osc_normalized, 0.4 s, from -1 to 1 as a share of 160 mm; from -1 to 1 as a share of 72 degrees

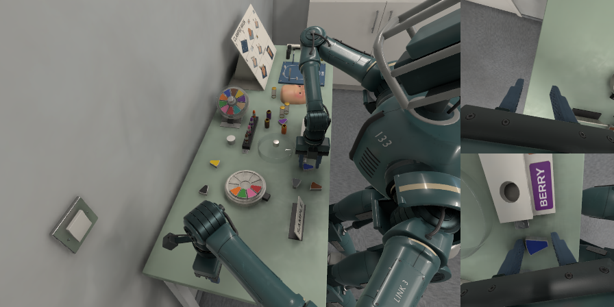R 263 -119 820, -1 1 -100, -100 -10 1, 48. L 450 368 971, 0 0 -100, 0 -100 0, 47. Base. Camera 305 584 1620, 24 -64 -73, -96 -26 -9

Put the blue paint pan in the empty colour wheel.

[0.000, -0.001, -0.017, 0.000, 0.000, 0.000, 0.12, 0.000, 0.000, 0.000, 0.000, 0.000, 0.000, 0.14, 0.000, 0.000, 0.000]
